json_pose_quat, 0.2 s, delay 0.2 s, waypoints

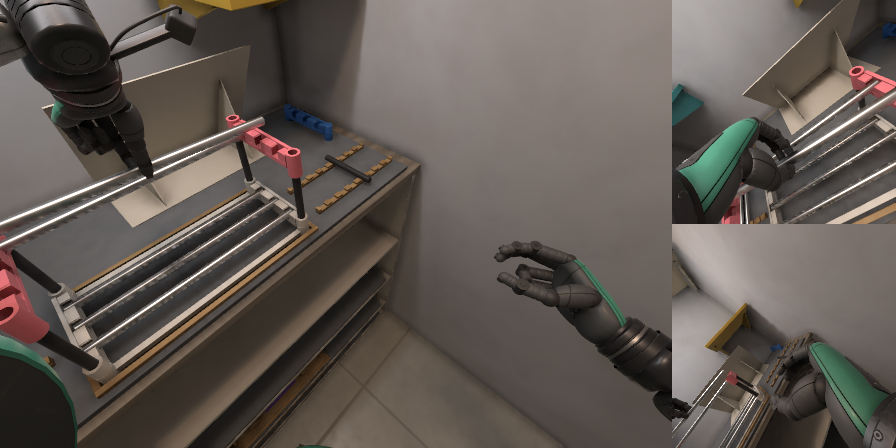R 412 -149 143, 8 100 0, 100 -8 0, 27, tips 15 26 124, 24 68 126, 6 68 126, -10 40 66, -21 40 59. L 386 380 250, -1 0 -100, -50 -86 1, 11, tips 15 -34 124, 24 -60 126, 6 -60 125, -10 -43 56, -22 -42 51. Base. Head 14 43. Camera 110 20 501, 66 18 -73, 25 -97 -2
{"right": {"position": [0.412, -0.149, 0.143], "rotation": [0.480, -0.519, -0.478, -0.522], "gripper": 0.027, "thumb": [0.015, 0.026, 0.124], "index": [0.024, 0.068, 0.126], "middle": [0.006, 0.068, 0.126], "ring": [-0.010, 0.040, 0.066], "little": [-0.021, 0.040, 0.059]}, "left": {"position": [0.386, 0.380, 0.250], "rotation": [0.001, 0.965, -0.261, -0.006], "gripper": 0.011, "thumb": [0.015, -0.034, 0.124], "index": [0.024, -0.060, 0.126], "middle": [0.006, -0.060, 0.125], "ring": [-0.010, -0.043, 0.056], "little": [-0.022, -0.042, 0.051]}, "base": [0.000, 0.000, 0.000], "head": [0.250, 0.751]}

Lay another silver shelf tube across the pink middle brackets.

{"right": {"position": [0.410, -0.148, 0.144], "rotation": [0.477, -0.513, -0.481, -0.527], "middle": [0.007, 0.068, 0.125], "little": [-0.022, 0.040, 0.059]}, "left": {"position": [0.386, 0.380, 0.245], "rotation": [-0.001, 0.968, -0.252, 0.000], "gripper": 0.000, "thumb": [0.018, -0.048, 0.120], "index": [0.022, -0.051, 0.123], "middle": [0.006, -0.054, 0.122], "little": [-0.021, -0.041, 0.051]}}
